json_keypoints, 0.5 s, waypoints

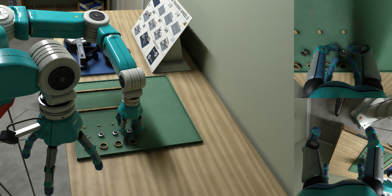R 460 -210 1174, -1 0 -100, -7 100 0, 126, tips 0 -73 123, 72 0 123, 0 72 123, -72 0 123. L 507 222 876, 0 0 -100, 31 95 1, 34, tips 0 24 123, 24 0 123, 0 -24 123, -24 0 123. Base. Camera 666 -617 1677, -10 79 -61, 98 19 9
{"right": {"points": [461.0, -210.2, 1294.3, 465.4, -283.4, 1174.5, 455.2, -137.6, 1174.1], "thumb": [0.0, -72.6, 123.2], "index": [72.4, 0.0, 123.3], "middle": [0.0, 72.4, 123.3], "ring": [-72.4, 0.0, 123.3]}, "left": {"points": [506.3, 221.3, 995.7, 515.3, 247.5, 875.8, 498.3, 196.1, 875.5], "thumb": [0.0, 23.8, 123.2], "index": [23.5, 0.0, 123.2], "middle": [0.0, -23.7, 123.2], "ring": [-23.7, 0.0, 123.2]}, "base": [0.0, 0.0, 0.000]}

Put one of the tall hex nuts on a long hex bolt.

{"right": {"points": [460.9, -210.1, 1294.4, 465.3, -283.3, 1174.6, 455.1, -137.6, 1174.3]}, "left": {"points": [505.8, 221.4, 988.9, 513.4, 243.2, 869.0, 499.3, 200.5, 868.8], "thumb": [0.0, 18.8, 123.2], "index": [18.5, 0.0, 123.0], "middle": [0.0, -18.5, 123.0], "ring": [-18.6, 0.0, 123.1]}, "base": [0.0, 0.1, 0.000]}
